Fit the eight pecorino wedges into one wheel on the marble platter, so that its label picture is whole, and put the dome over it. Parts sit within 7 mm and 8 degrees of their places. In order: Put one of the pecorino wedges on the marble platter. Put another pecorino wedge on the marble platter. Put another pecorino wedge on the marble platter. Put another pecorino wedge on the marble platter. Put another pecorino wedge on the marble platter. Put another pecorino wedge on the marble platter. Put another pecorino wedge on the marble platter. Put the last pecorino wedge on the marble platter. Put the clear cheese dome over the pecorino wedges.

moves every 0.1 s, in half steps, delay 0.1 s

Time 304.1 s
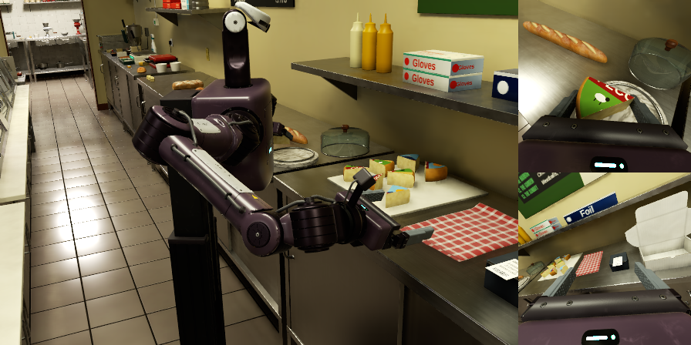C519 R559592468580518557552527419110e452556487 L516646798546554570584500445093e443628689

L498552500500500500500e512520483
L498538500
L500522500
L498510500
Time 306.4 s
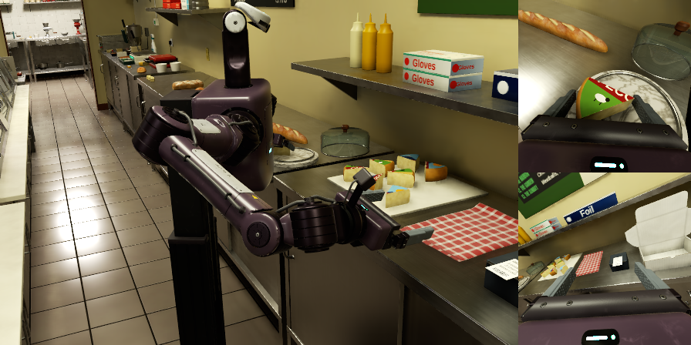C519 R559592468580518557552527419110e451557487 L516656798546554570583500445107e445632685

hold
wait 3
L494482493
L488460484
L482442476
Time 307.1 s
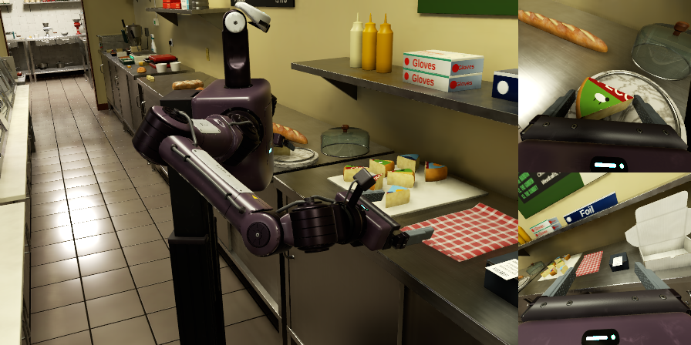C519 R560592468580518557552527419110e451557487 L515655797546554570583500445107e444631685

L481430472
L485422479e481476507
L491420488e495486522
L497428497e509496531
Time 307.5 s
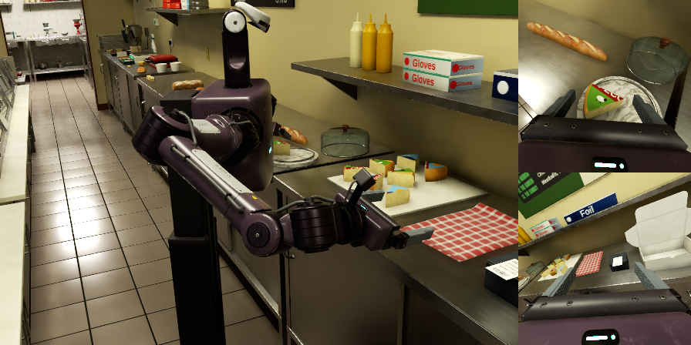C519 R559592467580518557552527419110e451557487 L511637791546554570584500445107e439626685

L500444502e507492531
L501470504e501490520
hold
hold
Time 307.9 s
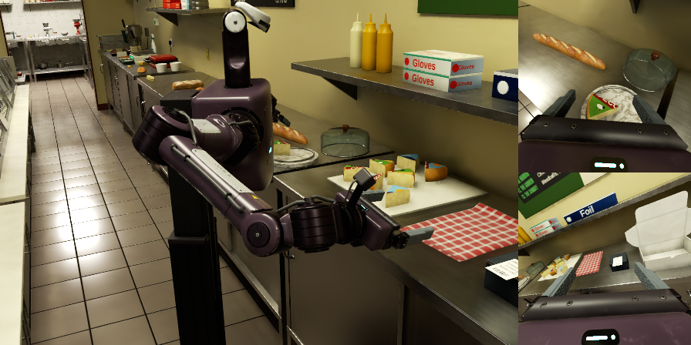C519 R559592468580518557552527419110e451557487 L511628791546554570583500445107e440625690

hold
R500494502 L500496502
R500482502e500482500 L500482502e500482502
R499466502e500466500 L500466502e500466500
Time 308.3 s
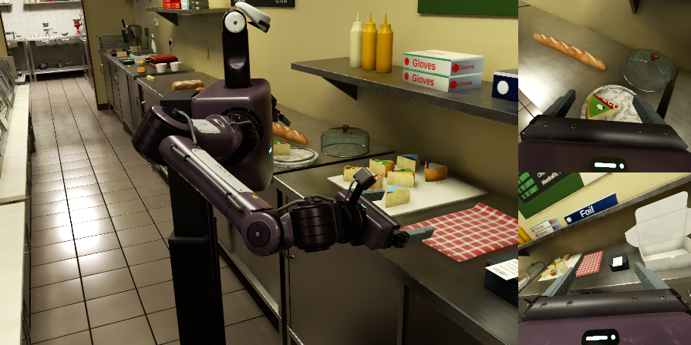C519 R560590468580518557552527419110e451555487 L511626791546554570583500445107e440624690

R499454502e500458500 L499458502e500458502
R499454502e498460500 L499458502e499458504
R500460502e500462500 L500462502e500460502
R500474502e503468497 L500476500e503470495
